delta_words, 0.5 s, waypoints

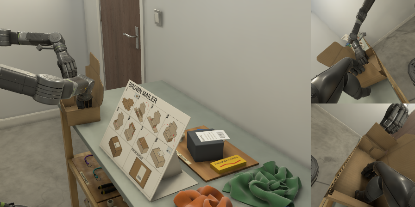R -358 733 1586, 0 100 1, -28 -1 96, 51, tips 16 14 125, 21 80 125, 5 80 126, -12 80 122, -28 82 109. L -466 610 1774, 11 97 -20, -48 23 85, 50, tips 15 -15 124, 21 -79 125, 4 -79 125, -12 -80 122, -28 -82 109. Base. Camera 1571, 0 39 92, 100 1 0

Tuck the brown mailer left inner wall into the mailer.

R left 1 down 12 near 2 tipaway 1 close 15t498505499i500500500m499499500r500500500l500500500 L right 31 down 20 near 35 cw 4 open 1t500500500i500500500m500499501r500500500l500500500 B500500500
